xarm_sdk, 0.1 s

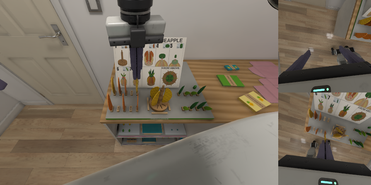R 394 -95 294, 0 1 -100, -17 -99 -1, 2. L 435 357 330, 0 0 -100, 0 -100 0, 128. Base. Head -18 52. Camera 141 -23 531, 58 -19 -79, -31 -95 0
right.set_servo_cartesian([393.6, -95.1, 294.1, -179.6, -0.2, -9.6])
right.set_gripper_position(12)
left.set_servo_cartesian([434.7, 356.7, 330.0, 179.9, 0.0, 0.0])
left.set_gripper_position(850)
base.move(0.0, 0.0, 0.0)
head.move(-17.9, 52.2)

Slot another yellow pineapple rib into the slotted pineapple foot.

right.set_servo_cartesian([377.7, -150.8, 293.1, -180.1, -0.1, -5.1])
right.set_gripper_position(0)
left.set_servo_cartesian([434.7, 356.7, 330.0, 180.0, 0.0, 0.0])
base.move(0.0, 0.1, 0.0)
